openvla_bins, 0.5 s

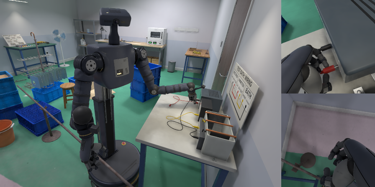R -161 288 623, 56 62 55, -51 78 -37, 11, tips 17 29 106, 17 65 108, 7 43 74, -10 41 66, -21 39 60. L 517 97 1360, 25 95 17, -31 24 -92, 5, tips 10 -33 104, 18 -60 108, 6 -45 63, -10 -43 56, -22 -41 51. Base. Camera 699, 4 -90 -44

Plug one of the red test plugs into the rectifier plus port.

128 128 128 128 128 128 29 128 128 128 128 128 128 128 128 128 128 128 128 128 128 128 126 127 129 128 128 128 21 133 128 129 128 128 128 128 129 135 128 130 135 128 130 134 128 128 128
